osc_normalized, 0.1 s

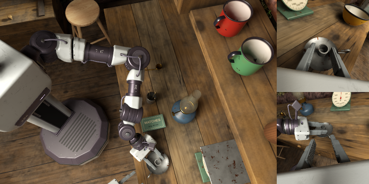R 624 -3 89, 29 80 -53, 94 -34 0, 46. L 670 98 16, 84 -15 -53, -18 -98 0, 45. Camera 616 33 1016, -20 29 -94, 84 54 -1

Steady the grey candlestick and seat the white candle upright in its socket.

[0.003, 0.006, -0.004, 0.000, 0.000, 0.000, 0.12, -0.012, 0.001, 0.007, 0.000, 0.000, 0.000, 0.13]
